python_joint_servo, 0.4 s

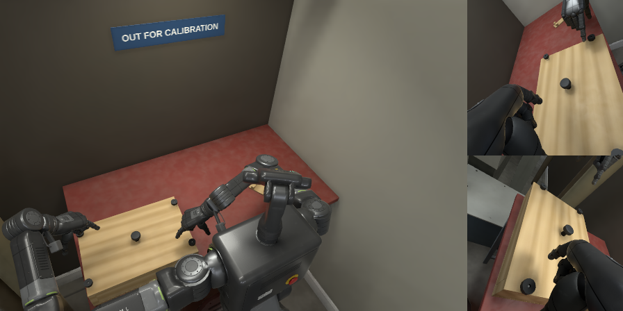R joints 77 8 -78 126 58 -79 44, 245 128 1005, 0 -1 -100, 33 95 0, 72, tips 15 -13 123, 15 105 124, 7 44 74, -10 40 66, -22 39 60. L joints 82 93 -63 91 124 -91 -61, 336 479 1102, 0 0 -100, -41 91 0, 71, tips 15 12 123, 15 -105 124, 7 -43 74, -10 -40 66, -22 -39 60. Torso joints 317. Base. Camera -318 369 2026, 59 -41 -69, -49 -87 9
right.servo_j([1.343, 0.136, -1.368, 2.204, 1.012, -1.387, 0.764])
right.gripper.move(0.072)
right.move_thumb(0.015, -0.013, 0.123)
right.move_index(0.015, 0.105, 0.124)
right.move_middle(0.007, 0.044, 0.074)
right.move_ring(-0.010, 0.040, 0.066)
right.move_little(-0.022, 0.039, 0.060)
left.servo_j([1.435, 1.619, -1.097, 1.594, 2.169, -1.596, -1.064])
left.gripper.move(0.071)
left.move_thumb(0.015, 0.012, 0.123)
left.move_index(0.015, -0.105, 0.124)
left.move_middle(0.007, -0.043, 0.074)
left.move_ring(-0.010, -0.040, 0.066)
left.move_little(-0.022, -0.039, 0.060)
torso.move(0.317)
base.move(0.000, 0.000, 0.000)

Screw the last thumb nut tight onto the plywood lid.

right.servo_j([1.384, 0.260, -1.273, 2.264, 1.123, -1.413, 0.734])
right.move_thumb(0.015, -0.012, 0.123)
right.move_ring(-0.010, 0.041, 0.065)
right.move_little(-0.021, 0.039, 0.060)
left.gripper.move(0.072)
left.move_little(-0.021, -0.039, 0.060)
